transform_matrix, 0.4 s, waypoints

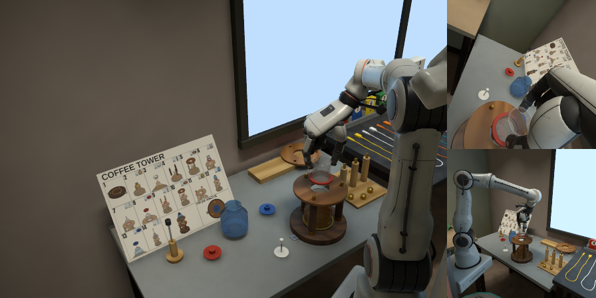R 383 -256 261, -1 0 -100, 64 77 -1, 31, tips 21 31 177, 21 102 178, 9 64 89, -14 61 80, -31 59 72. Base. Camera -84 663 935, 59 -62 -52, -75 -66 -7
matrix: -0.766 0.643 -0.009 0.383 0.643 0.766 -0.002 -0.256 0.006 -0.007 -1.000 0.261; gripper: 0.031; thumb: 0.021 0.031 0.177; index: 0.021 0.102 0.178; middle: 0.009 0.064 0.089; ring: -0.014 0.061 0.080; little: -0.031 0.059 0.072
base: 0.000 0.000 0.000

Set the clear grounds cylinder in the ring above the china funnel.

matrix: -0.766 0.642 -0.018 0.385 0.642 0.766 0.008 -0.257 0.019 -0.005 -1.000 0.244; gripper: 0.016; thumb: 0.022 0.042 0.175; index: 0.023 0.090 0.176; middle: 0.009 0.063 0.090; ring: -0.015 0.062 0.079
